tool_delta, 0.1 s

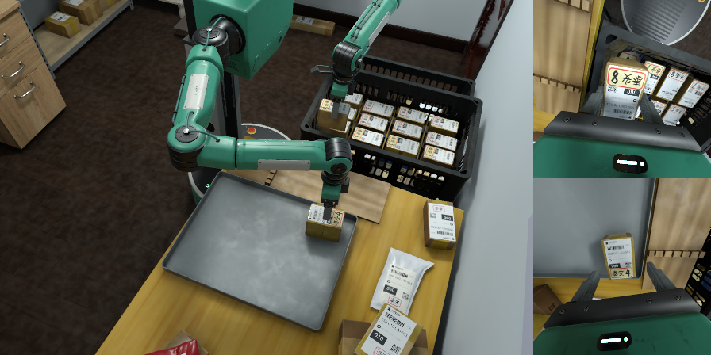R 176 1017 699, 1 100 1, 19 -2 98, 88. L 237 1012 1088, -4 100 -5, 27 5 96, 63. Base. Camera 1916, 0 79 61, 100 0 0

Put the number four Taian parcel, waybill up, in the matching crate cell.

R500496511502501506500 L498504555499498508497 B500500500
